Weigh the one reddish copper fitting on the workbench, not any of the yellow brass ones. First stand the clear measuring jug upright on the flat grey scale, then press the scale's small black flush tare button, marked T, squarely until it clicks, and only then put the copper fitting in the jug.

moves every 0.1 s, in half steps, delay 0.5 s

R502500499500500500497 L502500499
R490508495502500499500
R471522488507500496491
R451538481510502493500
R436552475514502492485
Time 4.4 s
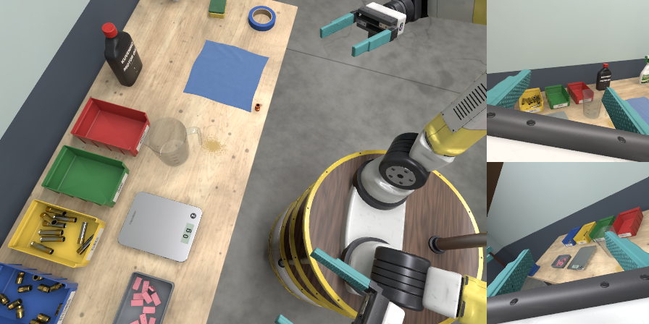C570 R566636377413507452458540582110e638586336 L530623243418507557557522579110e673620207

R427558472518502490500
R422560471518502490495
R422560471517502488500
R423560473517504488494
R425560472518504490500
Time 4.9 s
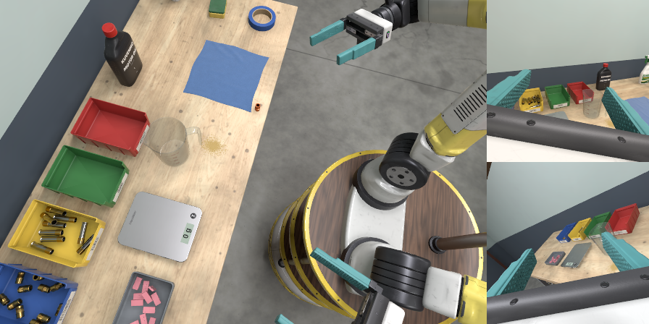C570 R558642374413513453460537584095e638585336 L530623243418507557557522579110e674620207

R425562472518504490494
R423560473517504488500
R423560473517502488494
R423560473518502490500
R424560475518504490495
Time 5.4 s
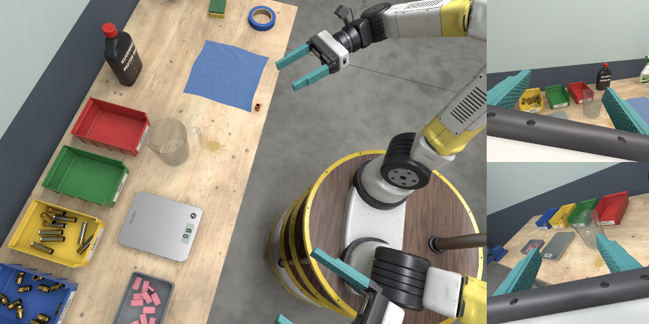C570 R536659366414528458464526590084e633585337 L530623243418507557557522579110e674620207

R425558474518504490500
R425558472518502490495
R427556474516502491500
R432552476514504492500
R447540483513504494500
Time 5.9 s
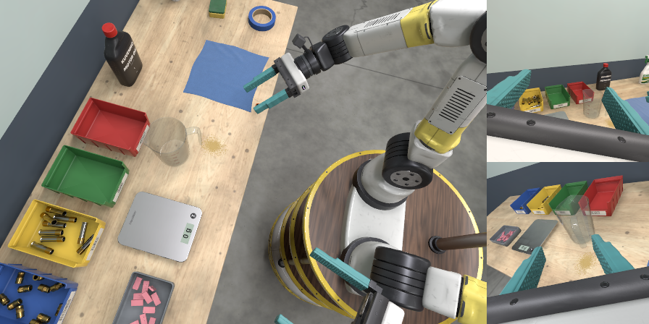C570 R514676359417543465468514594067e621586341 L530623243418507557557522579110e674620207

R463528488510502497500
R479514494506502498500
R493504498504502499497
R500500500502500499497
R502498499
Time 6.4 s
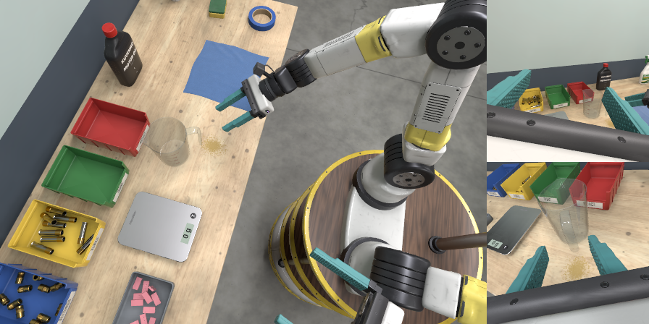C570 R494692352421555473470503595062e602589343 L530623243418507557557522579110e674620207

L502498499
hold
hold
hold
hold
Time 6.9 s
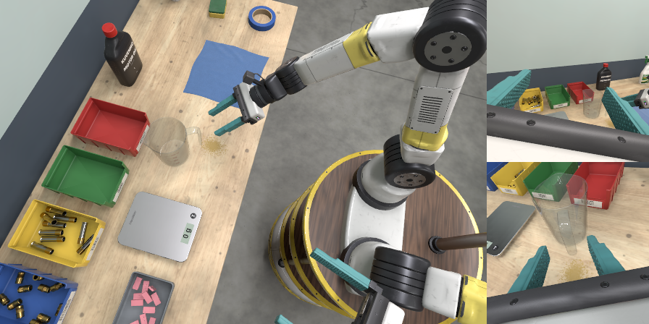C570 R490695351422558476471500596059e597591342 L530623243418507557557522579110e674621208

hold
R504498499
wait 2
R499500498
R486512494
R469528488500502500497
R456540484
R451546481500502500500
R456540484
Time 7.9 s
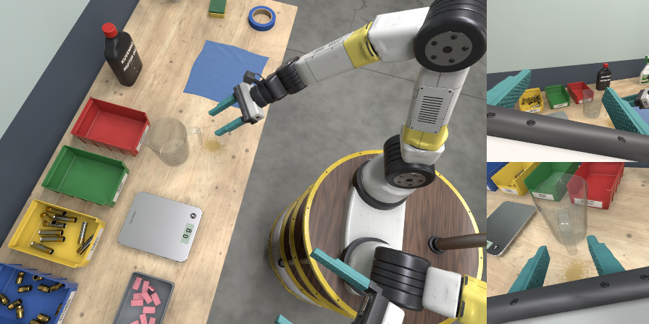C570 R490695351422558476471500596059e597591342 L530623243418507557557522579110e674620207

R463530488501502502500
R470522490
R477518492
R486508496
hold
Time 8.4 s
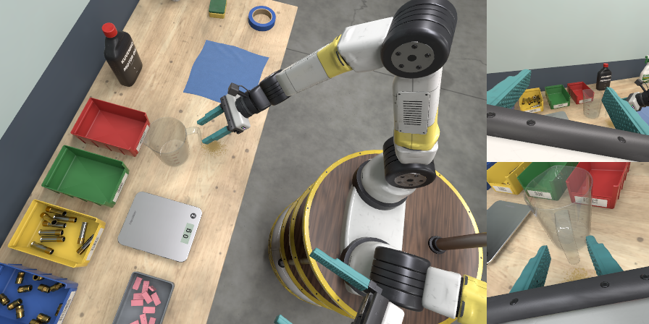C570 R479705347422558477472500596056e585596342 L530623243418507557557522579110e674620208

hold
R502498501500500500460
R502498499500500500460
R502498499500500500460
hold
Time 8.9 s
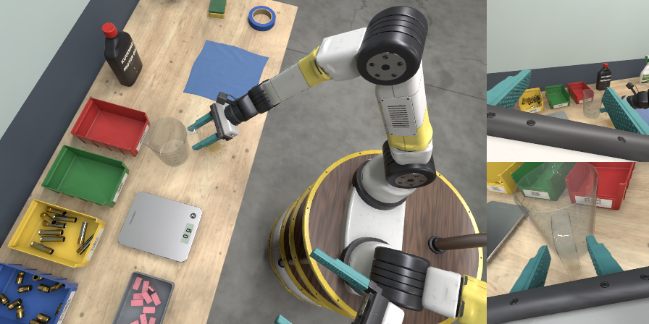C570 R472710345421557478472500596056e576601342 L530623243418507557557522579110e674620208

R502498501500500500460
R502498499500500500476
hold
hold
hold
hold
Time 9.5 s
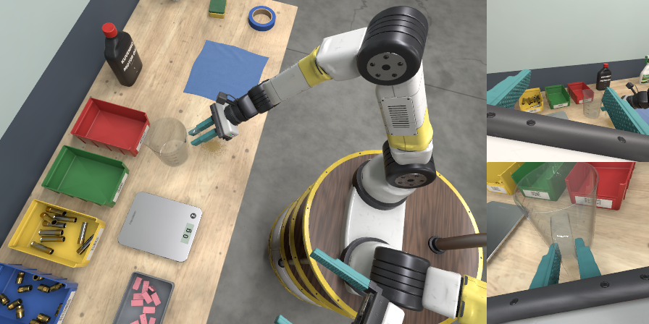C570 R473710345421558478472500596021e576601342 L530623243418507557557522579110e674620208

R502472499
R501444496500498500500
R493428477499488502500
R484428455499478502500
R477450438500470500500e497500490
R474478428500464500500e470514490
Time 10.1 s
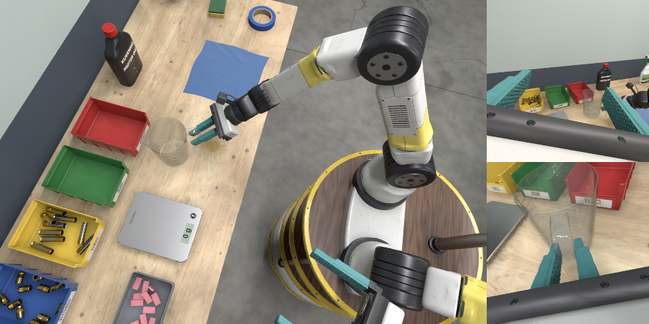C570 R473710345422558478472500596022e576601342 L530623243418507557557522579110e674620208

R476494426499462502500e458522494
R476496428499464502500
R478494427499464502500
R478494425499462502500
R476496428500464500500
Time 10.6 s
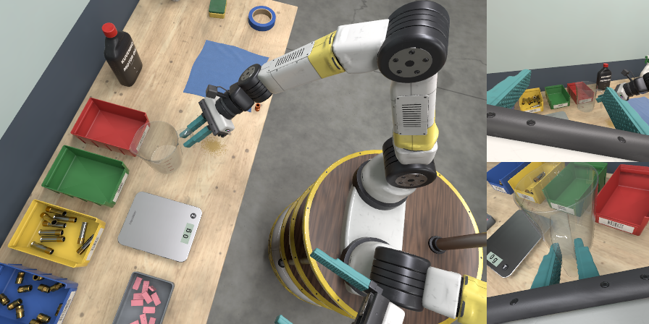C570 R468694334428558463455500589022e582596340 L530623243418507557557522579110e674620208

R477498430500464500500
R477508430499466502500
R478522434499472502500
R483530451499484502500
R489528472498494501500
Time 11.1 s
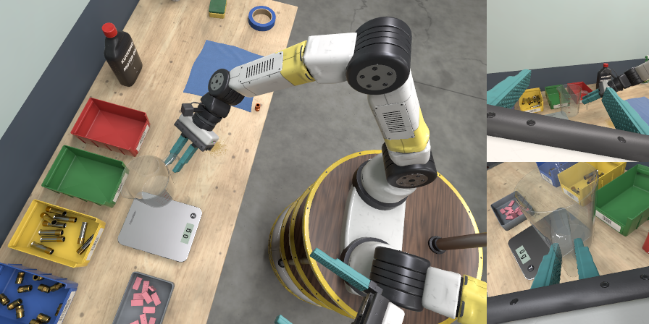C570 R461694313445558439426500567022e570603338 L530623243418507557557522579110e674621208

R497514489
R501502498
hold
hold
R502510501499500502500
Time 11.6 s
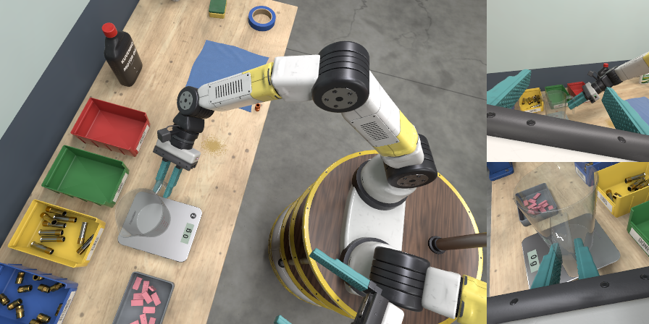C570 R455699297462558428412500547022e557614335 L530623243418507557557522579110e674621208

R502520501
R502522501
R502520501500500500528
R502512501
hold
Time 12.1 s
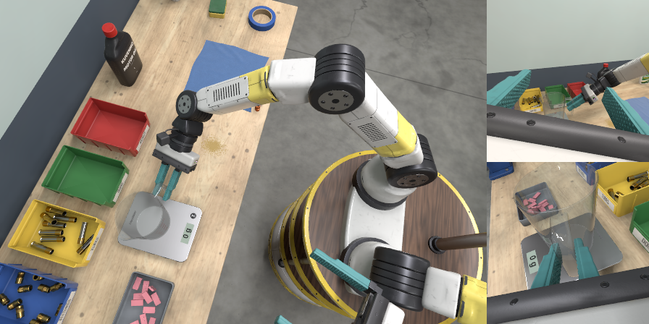C570 R455701296462558428411500547022e555616334 L530623243418507557557522579110e674621208

hold
hold
hold
hold
hold
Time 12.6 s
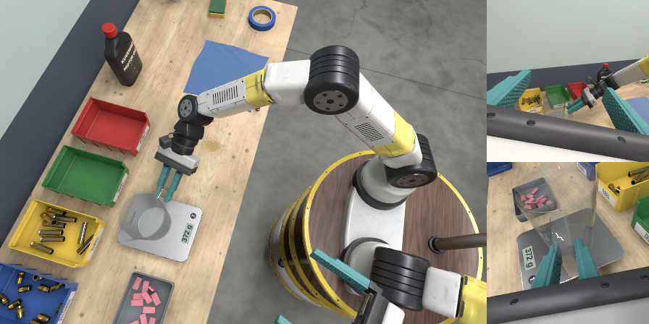C570 R455706296462557427411500546022e553618335 L530623243418507557557522579110e674621208

R515490523
R531484547500502500497
R554480563505504496500
R576480567510504491500
R592484556517506487500
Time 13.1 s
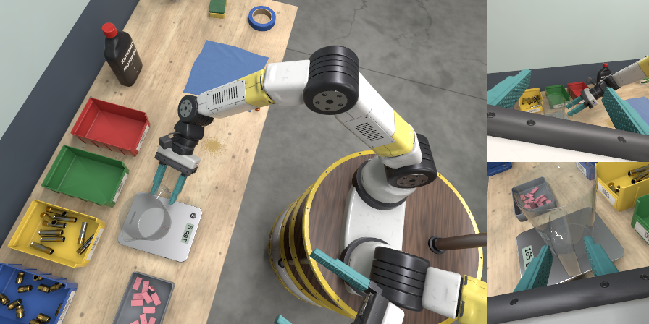C570 R455706296462557428411500546050e553618335 L530623243418507557557522579110e674621208

R601490545522510483485
R605492535525510480500
R600496528527512477491
R578504510527512477500
R552510491529512477492
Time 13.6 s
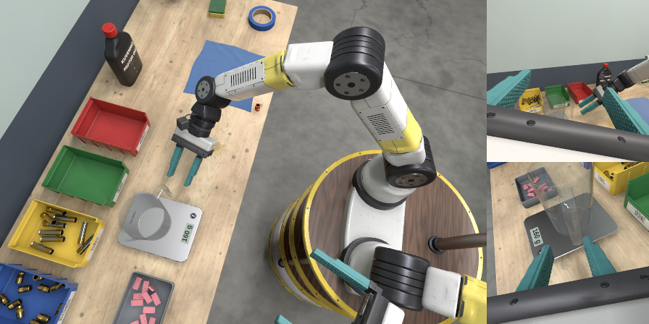C570 R468702310462563432413501550047e562610339 L530623243418507557557522579110e674621208

R522518468530514476500e505490432
R497526449529514477495e479504416
R474532433529514479500
R459534425527512479497
R452532423524510482500
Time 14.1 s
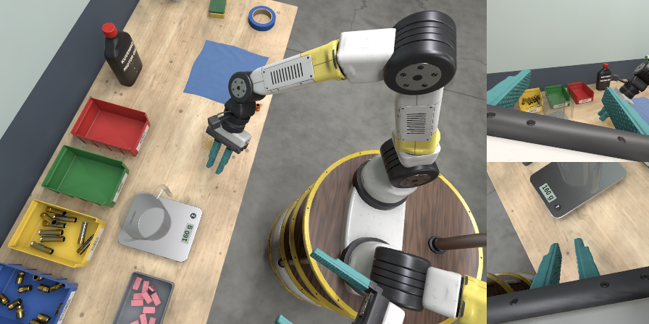C570 R492702317469582453420504560015e582595333 L530623243418507557557522579110e674620208

R454530430521510485495
R465522446516508489500
R479514465510506493500
R491506484
hold
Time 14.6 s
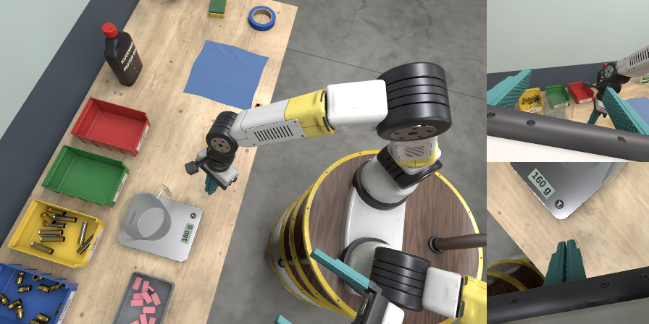C570 R487710300483596479429503570002e576597310 L530623243418507557557522579110e674620208

hold
hold
hold
hold
hold
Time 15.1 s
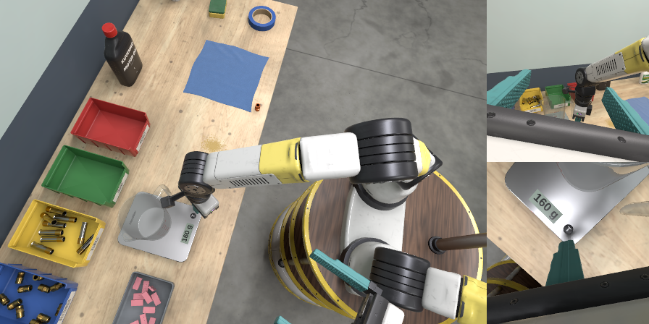C570 R480714290490599491433500574000e566608294 L530623243418507557557522579110e674621208

R501498504
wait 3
R489510491
R477522480
R474532476
R478536482
R489534491
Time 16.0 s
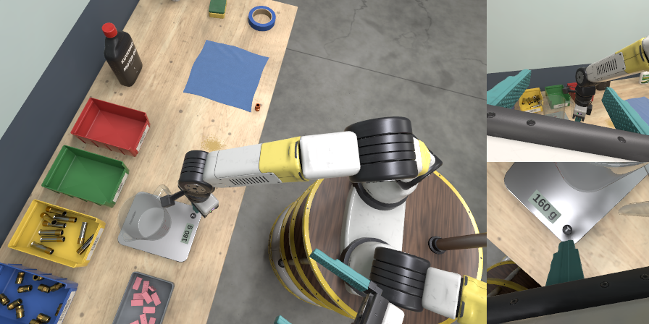C570 R479714290490599490433500574000e566608294 L530623243418507557557522579110e674620208

R498528499
R502520499
R502518501
hold
R502510501
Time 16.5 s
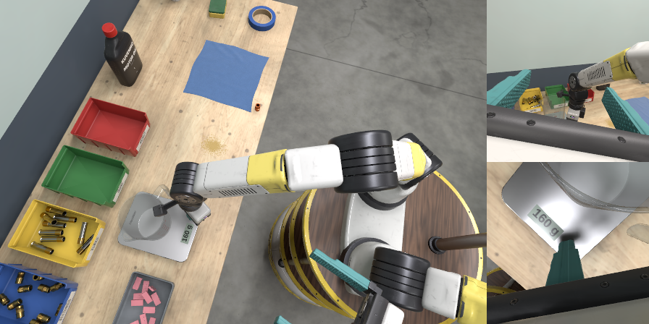C570 R474720286490599491433501574000e560614291 L530623243418507557557522579110e674620208

hold
hold
R507484504
R514460512501500502510
R529448539496504507507
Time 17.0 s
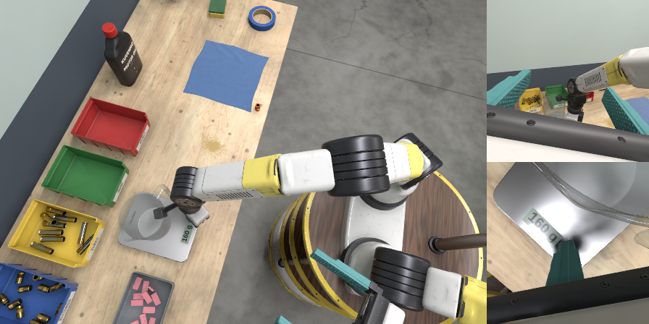C570 R473725285490599490433500574000e558616290 L530623243418507557557522579110e674620208

R543454566493508512510
R552472583491510517500
R555488586489510518504
R556494588491510517500
R554496590491510517505
R556496590489510518500
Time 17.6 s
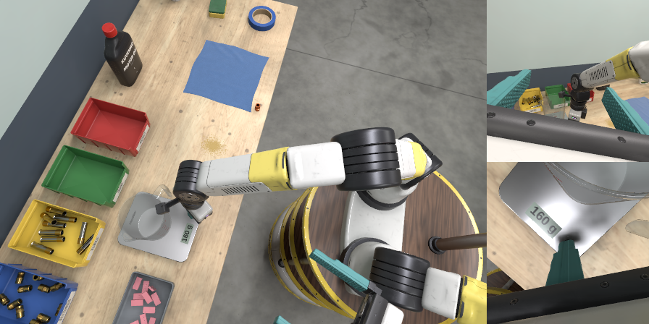C570 R476719289488599490434500575000e563610293 L530623242418507557557522579110e674620208

R556496590489512518505
R556496590491512517500
R554496590491510517505
R554496590489510518500
R556496590489510520505
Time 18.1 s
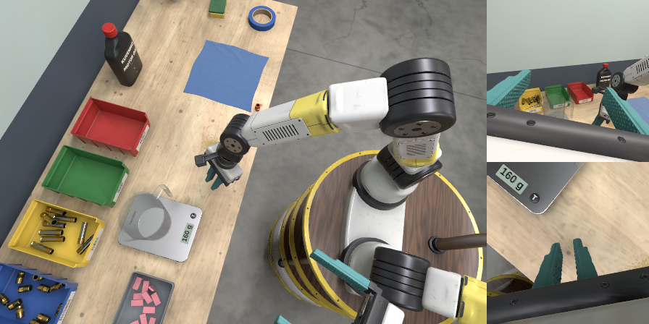C570 R489715310471594483441496581019e579596314 L530623243418507557557522579110e674620207

R556496590491510519500
R554496590491510517505
R554494590489510518500
R554496590489510520505
R554496590489512520500
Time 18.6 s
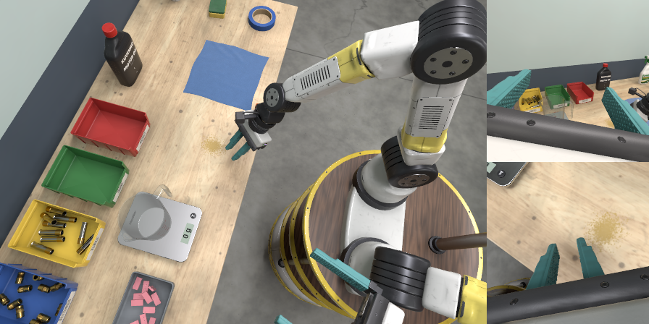C570 R505714337452585478452496588029e595591338 L530623243418507557557522579110e674620207

R554496588491512517504
R553494584491510517500
R548494577490508516500
R536498558493506512500
R526498538496504507500
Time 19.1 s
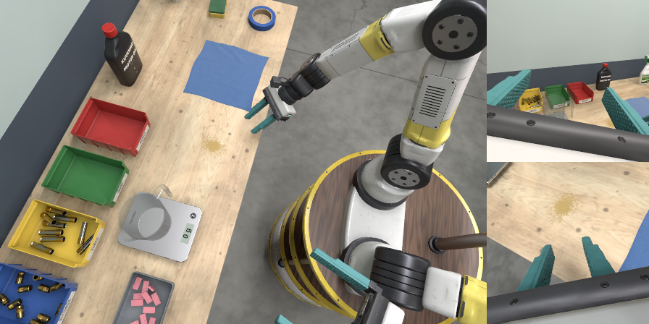C570 R520713363435572476462497592044e604591350 L530623243418507557557522579110e673620207

R513498517
R504498505501502502503
hold
R501500498500500500500
hold
